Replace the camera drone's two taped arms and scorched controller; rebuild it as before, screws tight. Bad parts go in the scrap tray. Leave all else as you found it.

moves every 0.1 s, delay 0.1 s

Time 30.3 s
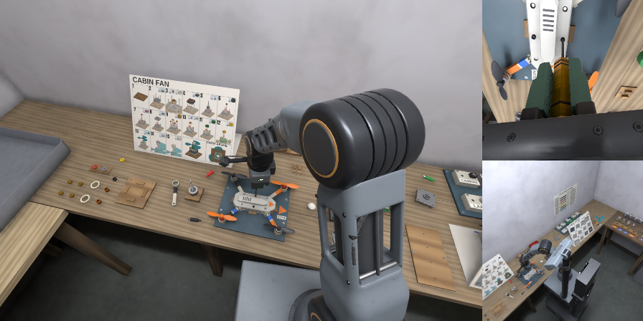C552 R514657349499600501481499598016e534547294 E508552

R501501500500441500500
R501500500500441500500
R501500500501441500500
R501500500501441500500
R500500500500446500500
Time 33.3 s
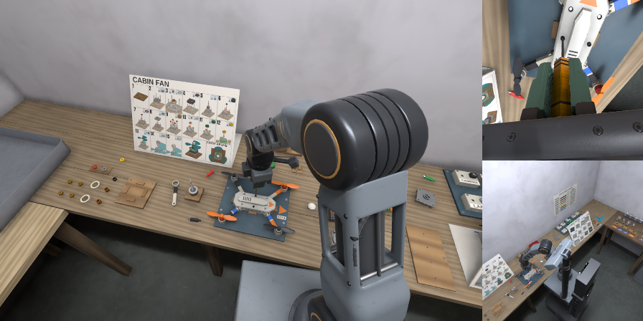C552 R515656350500600501510501401016e534547293 E508552

R500501500500555501500
R501502499500535500500
R501503499500513499500
R500503500
R500502500500500500500
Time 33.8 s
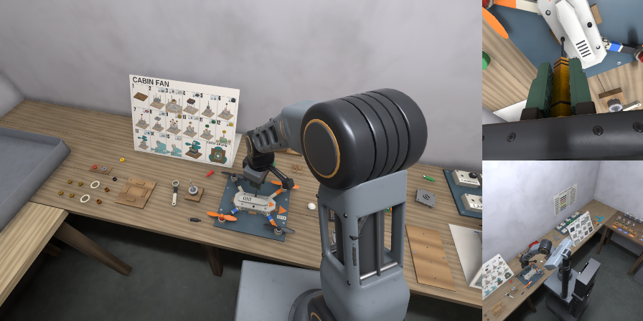C552 R515657349500600501448501415016e534547293 E508552

hold
hold
R500500500500477500500
R499501500500454500500
R499501500500445500500
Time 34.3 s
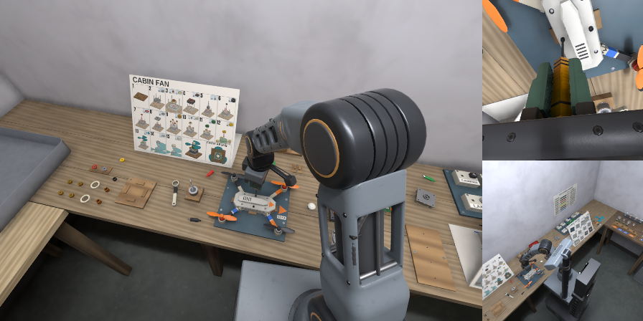C552 R515657349499600501469501405016e534547294 E508552

R500501500500445500500
R500501501500444500500
R500501501500444500500
R499501500500444500500
R499501500500444500500
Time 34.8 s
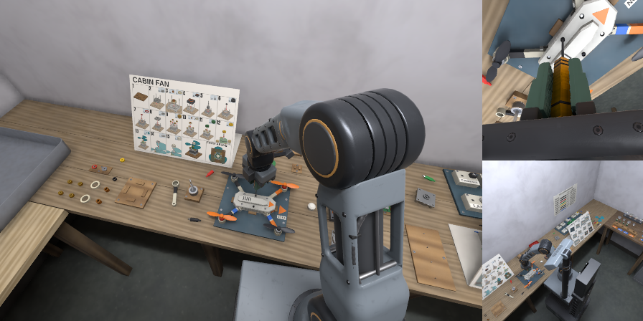C552 R515657350500600501566501425016e534547294 E508552

R499501500500444500500
R500501500500445500500
R500501500500445500500
R500501500500444500500
R500501500500444500500
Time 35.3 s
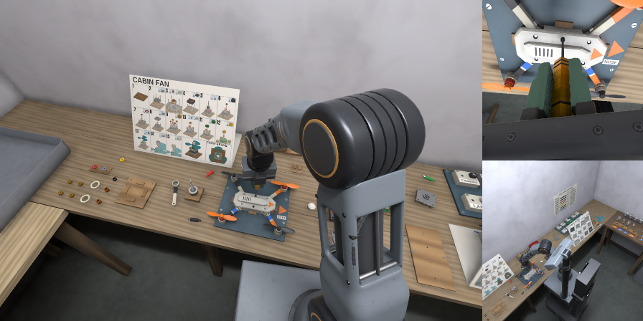C552 R515657350500600501598500519016e534547294 E508552

R500501500500444500500
R500501500500445500500
R500501500500445500500
R500501500500444500500
R500501499500444500500
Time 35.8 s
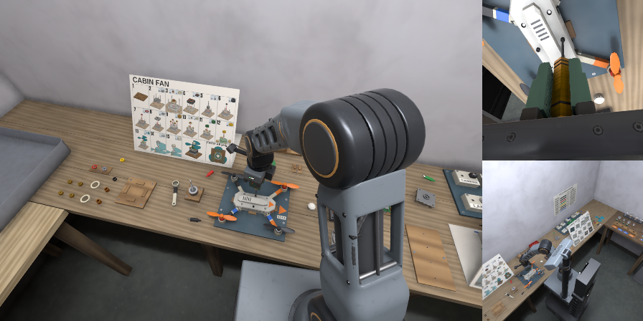C552 R515657350499600501534500594016e534547294 E508552

R500501499500444500500
R500501499500444500500
R500501499500444500500
R500501500500445500500
R501501500500445500500
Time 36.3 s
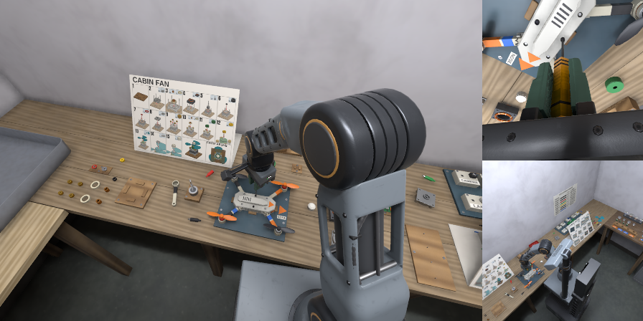C552 R515657349499600501436499577016e534547294 E508552

R501501500500444500500
R501501500500444500500
R500500500500449500500
R500498500500472500500
R500496500500500500500
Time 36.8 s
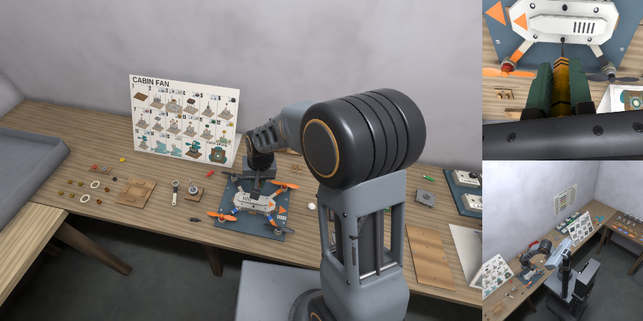C552 R515657349499600500400499491016e534547294 E508552

R500496500500529500500
R500498500500550500500
R500500500500558500500
R500500500500559500500
R500500500500559500500
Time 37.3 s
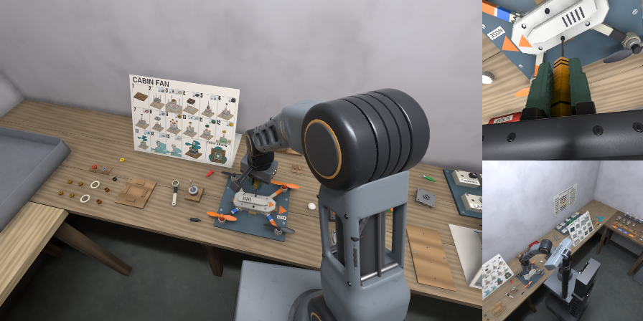C552 R515656349499600501419499559016e534546293 E508552

R500500500500559500500
R499500500500559500500
R499499500499560500500
R500499501499560500500
R501500501500559500500
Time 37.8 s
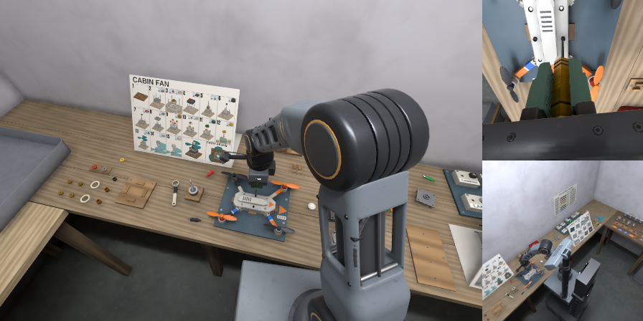C552 R514656349499600501516500599016e534546293 E508552

R500500501500559500500
R500500500500560500500
R500500500500560500500
R500500500500559500500
R500500500500559500500
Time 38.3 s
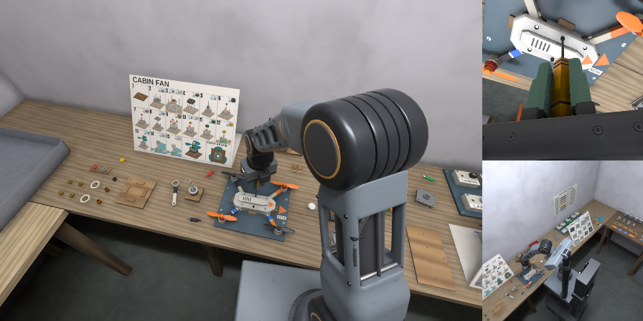C552 R514656350500600501596500529016e534547293 E508552

R500500500500560500500
R501500500500560500500
R501499500500559501500
R501499500500559501500
R500500500500559500500
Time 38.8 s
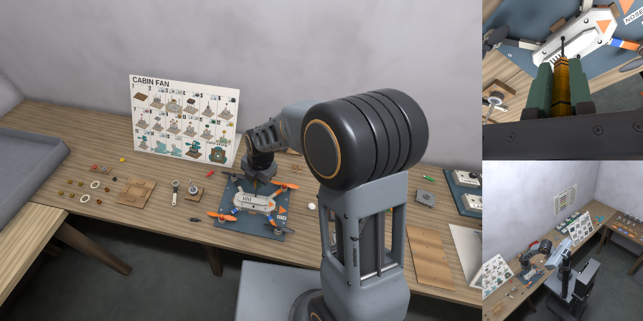C552 R515656350499600501569501428016e534547293 E508552

R500500500499559500500
R500500500500560500500
R501500500500560500500
R500501499500555500500
R500502499500535500500
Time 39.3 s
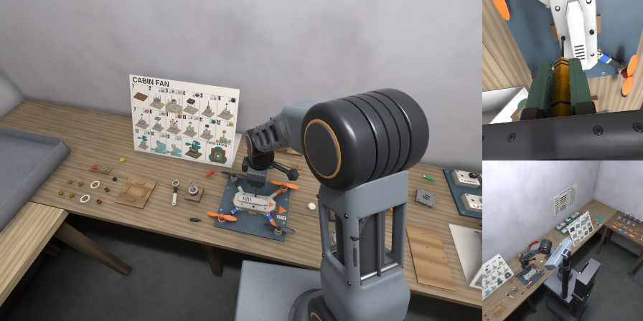C552 R515656350499600501467500406016e534547293 E508552

R500503500
R500503500
R500501500500500500500
hold
hold
R500501500500477500500
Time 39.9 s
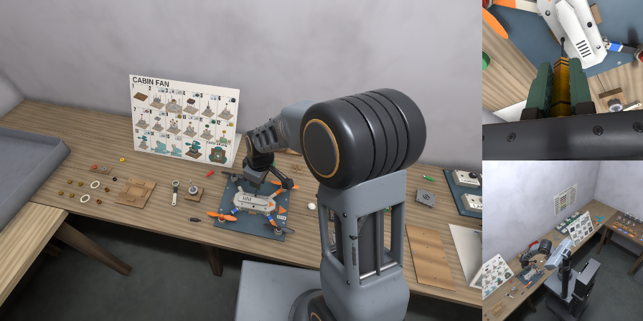C552 R515657349499600501448500415016e534547294 E508552

R500501500500454500500
R500501500500445500500
R500501500500444500500
R500501500500444500500
R500501500500444500500
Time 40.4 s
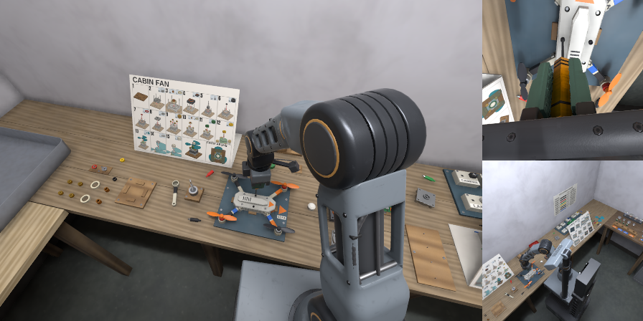C552 R515657350499600501520501402016e534547294 E508552

R500501500500444500500
R500501500500444500500
R499501500500444500500
R499501500500444500500
R499501500500444500500
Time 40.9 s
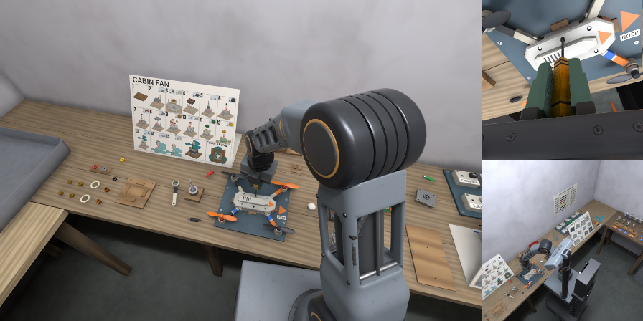C552 R515657350499600501594501467016e534547294 E508552

R500501500500444500500
R500501500500444500500
R500501500500444500500
R500501500500444500500
R500501499500444500500
